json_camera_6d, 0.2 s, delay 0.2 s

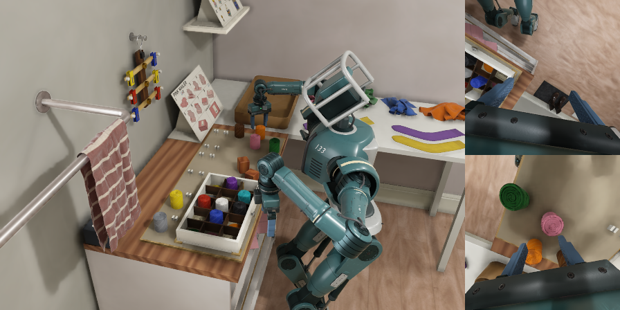R 134 -152 2239, 0 84 54, -91 23 -36, 61. L 111 203 1385, 0 84 55, 9 55 -83, 110. Base. Camera 1210, 0 -84 -54
{"right": {"position": [0.134, -0.152, 2.239], "rotation": [0.425, 0.487, -0.763, -0.905, 0.227, -0.359], "gripper": 0.061}, "left": {"position": [0.111, 0.203, 1.385], "rotation": [0.996, -0.053, 0.074, 0.091, 0.545, -0.833], "gripper": 0.110}, "base": [0.000, 0.000, 0.000]}

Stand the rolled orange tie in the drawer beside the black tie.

{"right": {"position": [0.146, -0.169, 2.306], "rotation": [0.374, 0.504, -0.779, -0.928, 0.196, -0.318], "gripper": 0.061}, "left": {"position": [0.110, 0.203, 1.385], "rotation": [0.996, -0.054, 0.074, 0.091, 0.545, -0.834], "gripper": 0.110}, "base": [0.000, 0.000, 0.000]}
